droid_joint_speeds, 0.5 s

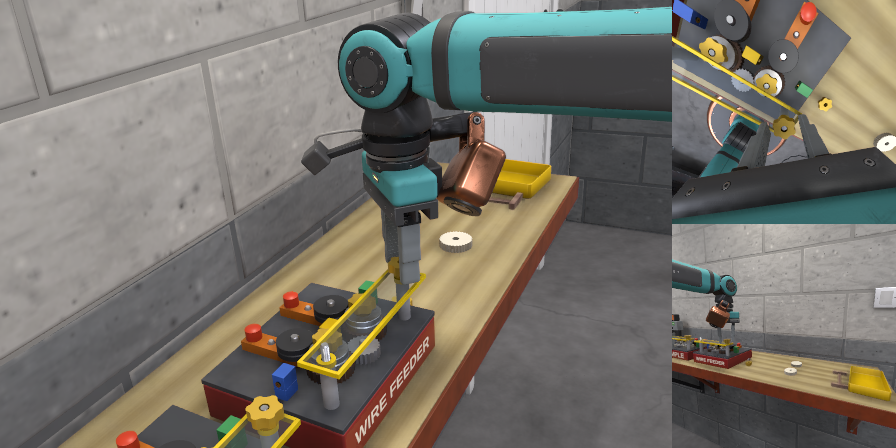R joints 12 -23 115 0 88 128, 409 -73 1006, 0 0 -100, 64 -76 0, 40. Camera 177 509 1350, 43 -80 -42, -90 -43 -9

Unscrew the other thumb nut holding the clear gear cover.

[-0.01, 0.00, 0.00, -0.01, 0.00, 0.93, 1.00]
